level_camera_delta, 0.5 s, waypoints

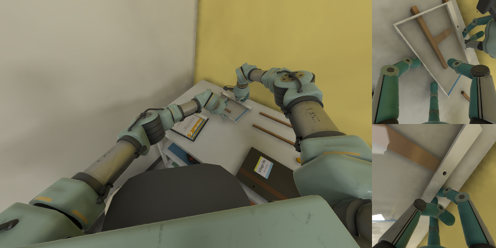R 351 543 637, 25 94 23, 69 -34 64, 21, tips 0 28 101, 12 7 147, -12 7 147. L 212 526 528, 50 73 46, 54 -68 50, 63, tips 0 39 147, 34 -20 146, -35 -20 146. Base. Head -8 51. Camera 1339, 0 78 63, 100 0 0

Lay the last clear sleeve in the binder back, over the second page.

R497500496500500500496t500501502i499493498m502495496 L504500503500500500501t500500500i501501501m500500501 B500500500
